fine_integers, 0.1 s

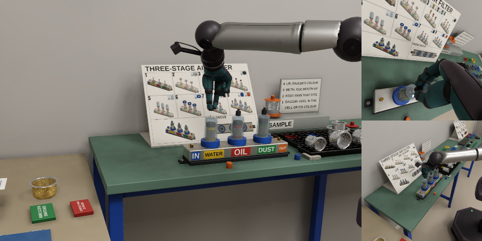R 532 365 176, 0 0 -100, 74 -68 0, 7, tips 15 36 124, 23 58 125, 6 58 125, -10 43 56, -22 42 51. Base. Camera -502 948 409, 88 -41 -23, -42 -91 2
53204,36478,17559,-28726,-12649,-63,720,1526,3556,12432,2346,5771,12534,591,5782,12499,-996,4255,5576,-2172,4186,5074,0,0,0

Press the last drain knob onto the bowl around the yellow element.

53199,36302,17332,-28780,-12591,-50,0,1577,5156,11921,2182,4912,12233,560,4954,12125,-1001,4317,5543,-2102,4107,5119,10,15,-1
